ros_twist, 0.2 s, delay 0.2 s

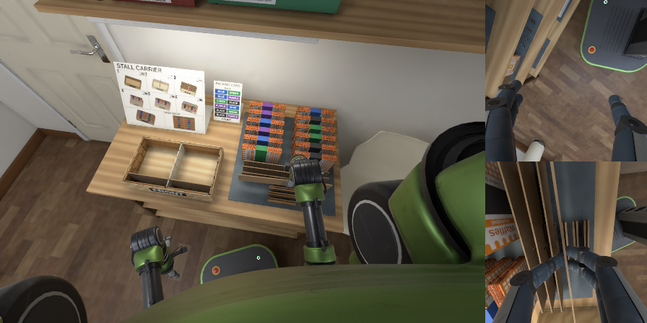R 355 -286 128, 1 0 -100, -91 41 -1, 0, tips 0 -9 145, 12 6 146, -12 7 146. L 223 236 -14, 17 2 -98, -98 -10 -17, 126, tips 0 75 145, 12 -74 147, -12 -74 147. Base. Head -15 62. Camera 92 -17 904, 45 -12 -88, -26 -97 0

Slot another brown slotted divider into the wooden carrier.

right_twist: {linear: {x: 0.079, y: 0.189, z: 0.023}, angular: {x: 0.05, y: 0.04, z: 0.00}}
right_gripper: {position: 0.000}
right_thumb: {thumb_x: 0.000, thumb_y: 0.000, thumb_z: 0.000}
right_index: {index_x: 0.000, index_y: 0.000, index_z: 0.000}
right_middle: {middle_x: 0.000, middle_y: 0.000, middle_z: 0.000}
left_twist: {linear: {x: 0.000, y: 0.000, z: 0.000}, angular: {x: 0.00, y: 0.00, z: 0.00}}
left_gripper: {position: 0.126}
left_thumb: {thumb_x: 0.000, thumb_y: 0.000, thumb_z: 0.000}
left_index: {index_x: 0.000, index_y: 0.000, index_z: 0.000}
left_middle: {middle_x: 0.000, middle_y: 0.000, middle_z: 0.000}
cmd_vel: {linear: {x: 0.000, y: 0.000}, angular: {z: 0.00}}
head: {pan: 0.00, tilt: 0.00}
